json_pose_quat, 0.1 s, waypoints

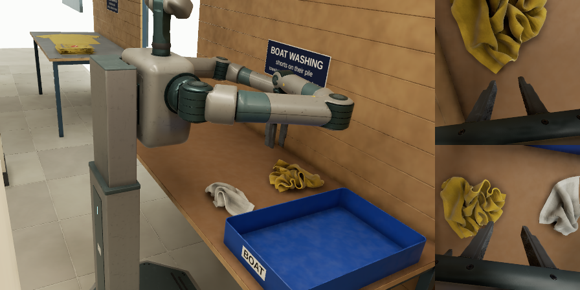R 517 -107 1011, 0 0 -100, -100 0 0, 60. L 666 47 912, 0 0 -100, -100 1 0, 48. Base. Camera -452 -1239 1611, 48 78 -40, 87 -49 8
{"right": {"position": [0.517, -0.107, 1.011], "rotation": [0.001, 0.707, -0.707, 0.001], "gripper": 0.060}, "left": {"position": [0.666, 0.047, 0.912], "rotation": [0.002, 0.705, -0.709, -0.001], "gripper": 0.048}, "base": [0.000, 0.000, 0.000]}

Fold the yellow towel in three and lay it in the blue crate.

{"right": {"position": [0.517, -0.106, 1.011]}, "left": {"position": [0.696, 0.033, 0.867], "rotation": [0.001, 0.706, -0.709, 0.003]}}
